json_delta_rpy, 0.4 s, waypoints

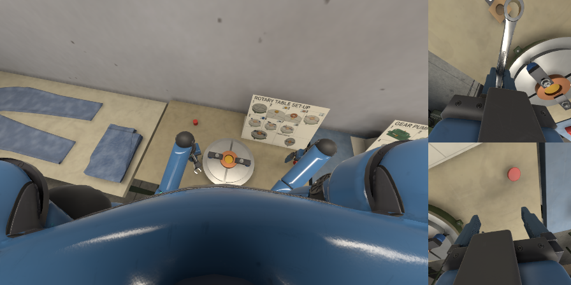R 296 -461 135, 0 0 -100, -42 -91 0, 93. L 352 100 139, -1 -2 -100, 30 -96 1, 18. Base. Camera 91 -3 890, 42 -2 -91, -5 -100 0

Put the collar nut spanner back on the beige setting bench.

{"right": {"position": {"x": -0.1, "y": -0.2, "z": 0.0}}, "left": {"position": {"x": -10.5, "y": 116.4, "z": -29.2}, "rotation": {"roll": 0.9, "pitch": -0.2, "yaw": 28.1}, "grip": 0.00}}
